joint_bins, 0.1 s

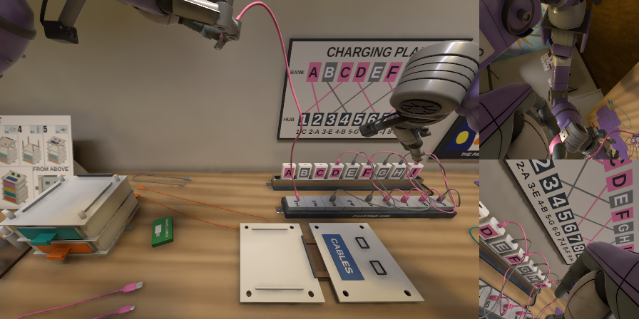R joints 154 61 -110 113 52 -100 48, 530 -384 252, -8 -60 -80, 96 -27 10, 13, tips 15 27 124, 16 67 126, 6 43 74, -10 40 66. L joints 131 43 -55 98 143 -67 -106, 447 8 455, 47 -79 -39, 86 51 1, 4, tips 18 -34 106, 19 -60 108, 6 -46 62, -10 -43 56. Torso joints 340. Base. Head 0 33. Camera 200 0 441, 84 0 -54, 0 -100 0

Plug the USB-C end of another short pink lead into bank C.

128 128 128 128 128 128 128 36 128 128 128 128 128 128 128 128 128 128 128 128 131 120 125 126 113 147 133 0 128 128 128 128 128 128 128 128 128 128 128 128 128 128 128 128 128 128
